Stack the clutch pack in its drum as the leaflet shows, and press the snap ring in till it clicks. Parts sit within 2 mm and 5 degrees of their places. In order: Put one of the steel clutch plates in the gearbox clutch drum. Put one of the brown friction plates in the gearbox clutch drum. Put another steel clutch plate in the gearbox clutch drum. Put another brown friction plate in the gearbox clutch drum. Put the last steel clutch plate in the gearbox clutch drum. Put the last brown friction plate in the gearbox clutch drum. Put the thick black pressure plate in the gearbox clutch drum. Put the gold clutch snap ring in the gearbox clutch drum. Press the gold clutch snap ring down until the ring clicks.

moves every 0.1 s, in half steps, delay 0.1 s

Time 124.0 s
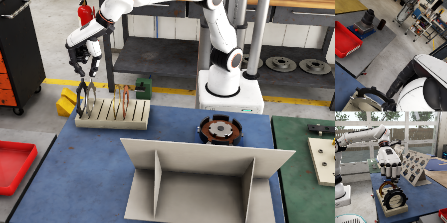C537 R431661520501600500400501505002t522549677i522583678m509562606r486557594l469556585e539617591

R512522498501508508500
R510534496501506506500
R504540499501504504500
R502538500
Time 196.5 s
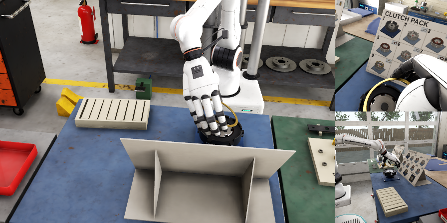C537 R545677481541591498494501400133t521492677i530639678m506655676r481653669l459638651e564608607

R504522501
hold
hold
hold
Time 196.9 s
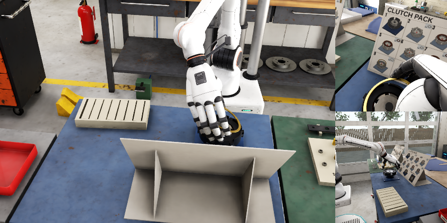C537 R547681481541591497493500400133t521492677i530639678m506655676r481653669l459638651e564608607

hold
R500502500
R500508500
R500514500500496498500
R498518500
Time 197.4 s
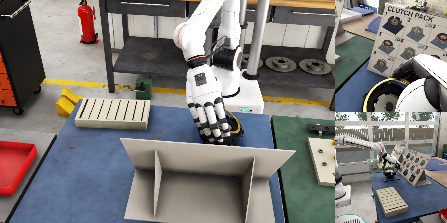C537 R547682481541591497494500400133t521492677i530639678m506655676r481653669l459638650e564608607

R498516500502498500500
R500510502502498500500
hold
hold
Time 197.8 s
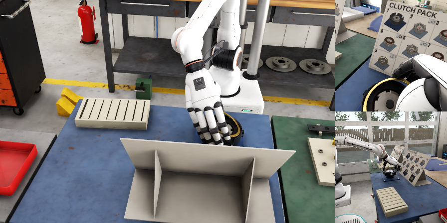C537 R547685481542591499496501400133t521492677i530639678m506655676r481653669l459638650e563609605

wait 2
R502498502
R507498503
R509498503
hold
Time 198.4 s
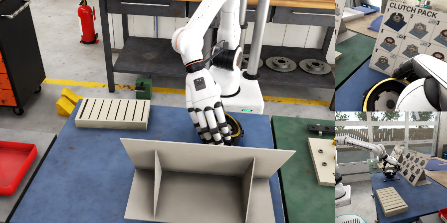C537 R547685481542591499496501400133t520492677i530639678m506655676r481653669l459638650e563608605

R504500501
R500500502
hold
hold
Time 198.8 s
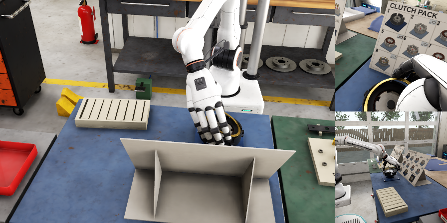C537 R547685481542591499496501400133t519492677i529639678m506655676r481653669l459638650e563608605

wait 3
Rt501506501i500493501m500503499r500501500l500501499
Rt501500500i500499500m500501500r500501500l500501500
Rt500499500i500501500r500501499
Rt500498500i500501500m500500499r500501499l499503498
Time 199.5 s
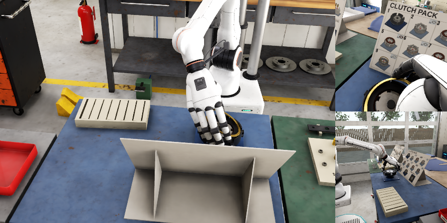C537 R547685481542591499496501400136t519491677i529640677m506656676r481654669l460638651e563608605

Rt500498500i500502500m500502498r500503498l500503499
Rt501495499i500506500m500504497r500506496l500505498
Rt501493498i500510499m500503498r501508496l500509495
Rm500499500r501506498l501507496
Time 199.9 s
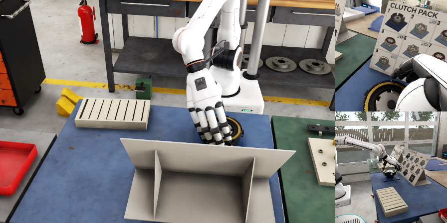C537 R548685481542591499496501400136t520487676i530646677m506659673r481658665l459643648e563608605

Rt501497499m500497501r501502500
Rt501498499m500495502r501499502
Rm500495502r500497503
R500496502m500495503r500497503
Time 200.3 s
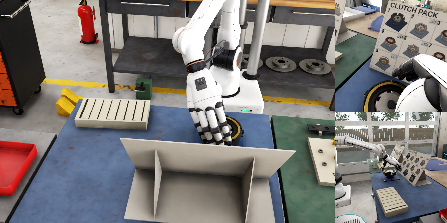C537 R548685481542591499496501400136t521483675i530651676m506656674r482662665l460649645e563608605

R500492502m500497502r500496503
R500490502r500496502
R498482500r500496502
R494472501498504498500r500496502
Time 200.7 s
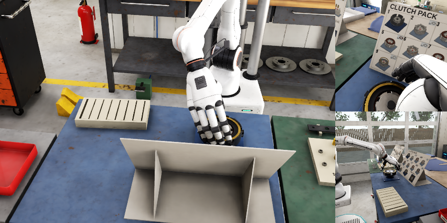C537 R548684481542591499496501400136t521482674i530651676m506651677r482657669l460649645e563608605

R490462502497510492500r500496502
R488456504496516487500r500497502
R490462504496514488500
R492472503497508492500
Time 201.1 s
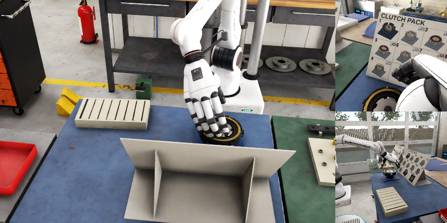C537 R546675481547588493487499401136t521482674i530651676m506651677r482652671l460649645e564608608

R496482503499504496500
hold
hold
hold
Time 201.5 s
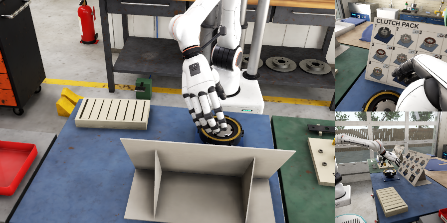C537 R545672481549587491485499401136t521482674i530651676m506651677r482652672l460649645e565608609

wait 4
Ri500499500m500498500
Rt500501500i498499500m500479500r500489502l500498501
Rt500501501i495499500m501434479r500446495l502470510
Rt500502501i493499500m502419446r502411458l507426497
Ri494498500m503443435r503426429l510413457
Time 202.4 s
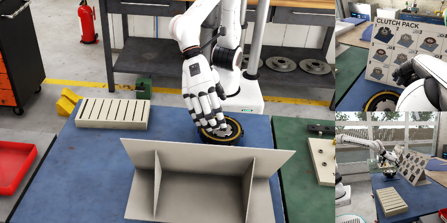C537 R545672481549587491485499401131t521483674i527650676m506619674r482631674l461640649e565608609

Rm502479453r502466438l506445433
Rm501496481r501495466l503483451
R500500500m500499494r501500489
Rr501501495l501500497
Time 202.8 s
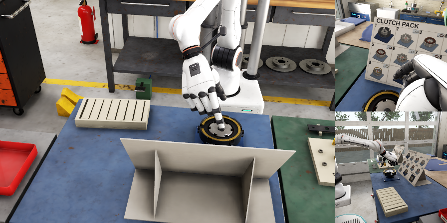C537 R545672481549587491485499401100t521484675i521648676m509562607r485557600l469554591e565608609

Rt500506502i500495502r500500497l500501495
R500504502t500512501i500486502r500500498
R500510502t500515501i500482502
R500520500t500511500i500488500
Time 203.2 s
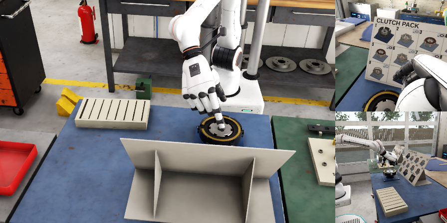C537 R545673481549587491485499401090t521491677i521642678m509562605r486557594l469555585e564608609

R500526500t500510500i500491500
R500530500t500510500i500496500
R500528500t500505500i500496500
R500526502t500504500i500497500
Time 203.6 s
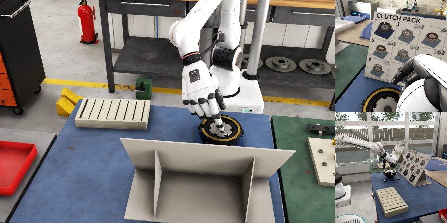C537 R545678481549587492485499401067t521506677i521626678m509562605r486557594l469555585e564608608

R500520502t500501500i500499500
R498514502t500499500i500501500
R500508502t500501500i500499500
R500502500t500506500i500493500m500500498r500500498l501501498
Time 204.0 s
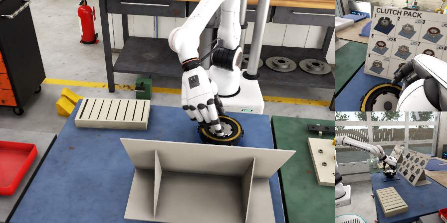C537 R545683481549587492485499401063t521509677i521625678m509562605r486557594l469555585e563608607

R500500500t501513500i501487500m500500495r500500496l501501496
Rt500500499i500501500m500500501r500500501l500500501
Rt500495500i500505500r500500502l500500502
R500498502
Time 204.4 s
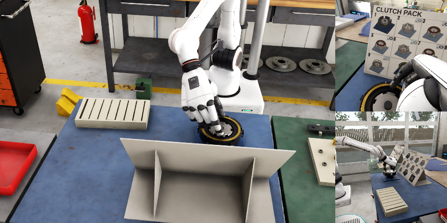C537 R545684480549587491485499401051t522517677i522616678m509562602r486557591l470556582e563608607

hold
R500502502
R500508502
R500510502
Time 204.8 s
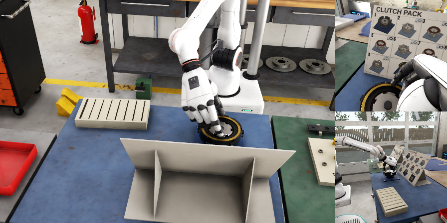C537 R545684481549587491485499401061t521510677i522622678m509562606r486557594l470556584e563608607

R500510502
R500514502
R500516502t499501500
R502520502t498501500
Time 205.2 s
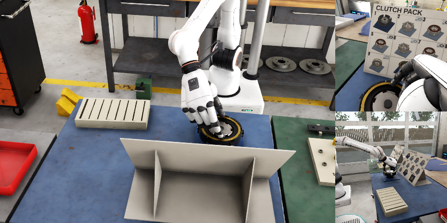C537 R545685481549587492485499401061t523510677i522622678m509562606r486557594l470556584e563608606

R502526502i499501499
R502528502t496501499i498501499
R504530501
R504534501t494502500
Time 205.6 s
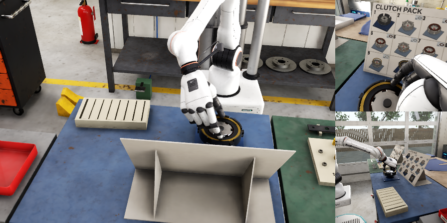C537 R544686481550586492485500401061t525510677i522622678m509562606r486557594l470556584e562608605

R504540501t493502500
R504544501t492502501i498501501
R502500498500500500500t491503501i497501501
R504500499t490503501
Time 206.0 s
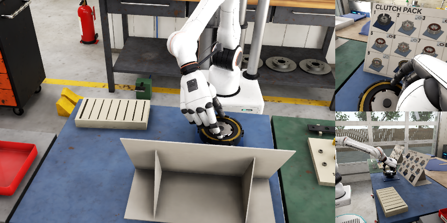C537 R544686481550586492485499401062t526509676i523622678m509562606r486557594l470556584e562608605

Rt492502500
Ri501499500
hold
hold
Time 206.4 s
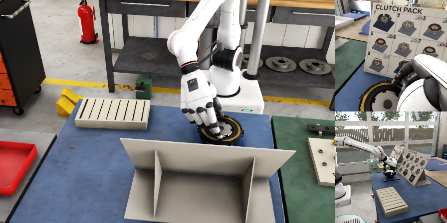C537 R545685480550586493485501401061t519511677i520623678m509562606r486557594l470556584e562609605

R505496503496500503500t496496500i500505500
R505482503t497488499i501511500
R503458504t498479499i500516500
R501434504t503483499i500514499
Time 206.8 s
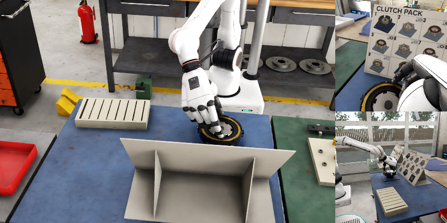C537 R545683481549587492485500401073t516503677i521631679m509562606r486557594l470556584e563608606

R502422512498500500500t505492500
R504416522
R508418533498500500500i500501500
R509424543
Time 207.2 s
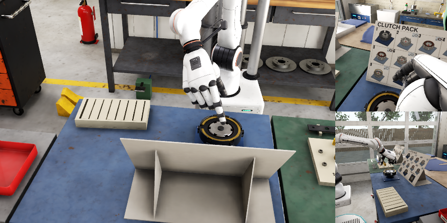C537 R546666484549587491485498401091t521490677i521642678m509562606r486557594l470556584e566608611

R508436551
R508450551500500502500
R509468539
R506480525
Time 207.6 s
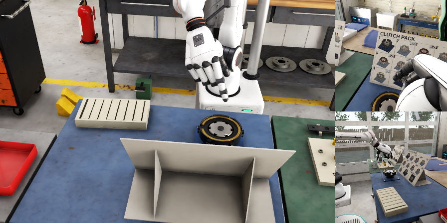C537 R547654493548587489484497401091t521490677i521643678m509562606r486557594l470556584e572608621

R500492512
hold
hold
hold
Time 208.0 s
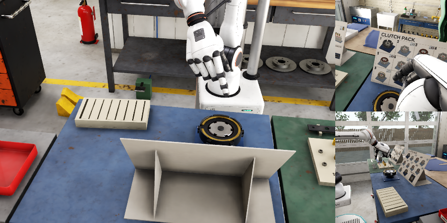C537 R548651496548587489484497401091t521490677i521642678m509562606r486557594l470556584e573608623

hold
hold
hold
hold
